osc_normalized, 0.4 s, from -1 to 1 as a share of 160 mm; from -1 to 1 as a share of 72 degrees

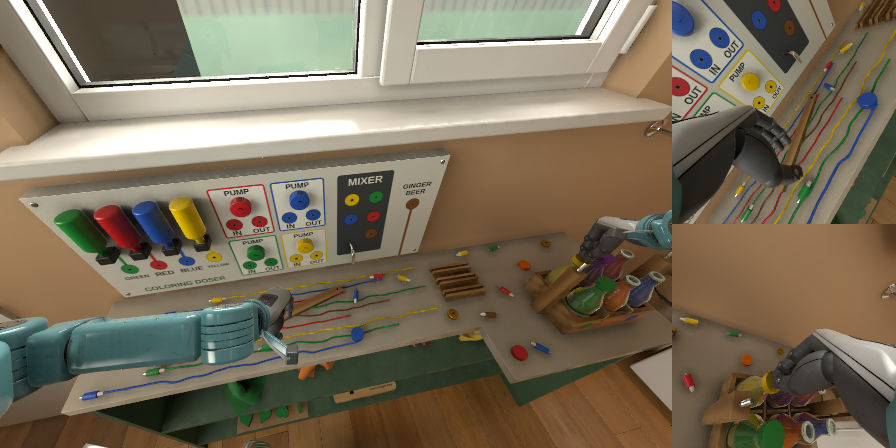R 585 -516 182, 0 0 -100, 98 -22 0, 0, tips 15 42 124, 21 52 126, 4 50 125. L 360 162 102, 0 0 -100, -100 0 0, 35, tips 15 -22 124, 21 -72 126, 4 -72 126. Base. Camera 126 12 641, 72 10 -69, 14 -99 0

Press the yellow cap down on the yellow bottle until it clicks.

[-0.008, -0.008, -0.062, 0.000, 0.004, -0.001, 1.00, -0.003, 0.024, -0.008, 0.002, -0.015, -0.006, -0.001, -0.006, -0.003, 0.000, 0.000, 0.000, 0.000, 0.000, 0.000, 0.27, 0.000, 0.000, 0.000, 0.000, 0.000, 0.000, 0.000, 0.000, 0.000, 0.000, 0.000, 0.000]
